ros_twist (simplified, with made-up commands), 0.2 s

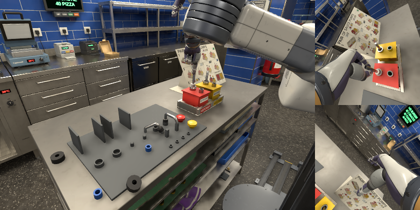R 623 -125 445, 0 0 -100, 100 0 0, 96, tips 15 -12 123, 21 106 124, 4 106 125, -13 107 122, -28 104 102. L 492 15 202, 1 -2 -100, -27 96 -2, 1, tips 16 -35 124, 17 -57 126, 7 -45 63, -10 -43 56, -22 -42 51. Base. Camera 233 792 421, 46 -77 -45, -86 -51 0

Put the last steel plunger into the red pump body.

right_twist: {linear: {x: 0.000, y: 0.000, z: 0.000}, angular: {x: 0.00, y: 0.00, z: 0.00}}
right_gripper: {position: 0.096}
right_thumb: {thumb_x: 0.000, thumb_y: 0.000, thumb_z: 0.000}
right_index: {index_x: 0.000, index_y: 0.000, index_z: 0.000}
right_middle: {middle_x: 0.000, middle_y: 0.000, middle_z: 0.000}
right_ring: {ring_x: 0.000, ring_y: 0.000, ring_z: 0.000}
right_little: {little_x: 0.000, little_y: 0.000, little_z: 0.000}
left_twist: {linear: {x: 0.000, y: -0.001, z: -0.007}, angular: {x: 0.00, y: 0.00, z: 0.00}}
left_gripper: {position: 0.000}
left_thumb: {thumb_x: 0.000, thumb_y: 0.000, thumb_z: 0.000}
left_index: {index_x: 0.000, index_y: 0.000, index_z: 0.000}
left_middle: {middle_x: 0.000, middle_y: 0.000, middle_z: 0.000}
left_ring: {ring_x: 0.000, ring_y: 0.000, ring_z: 0.000}
left_little: {little_x: 0.000, little_y: 0.000, little_z: 0.000}
cmd_vel: {linear: {x: 0.000, y: 0.000}, angular: {z: 0.00}}
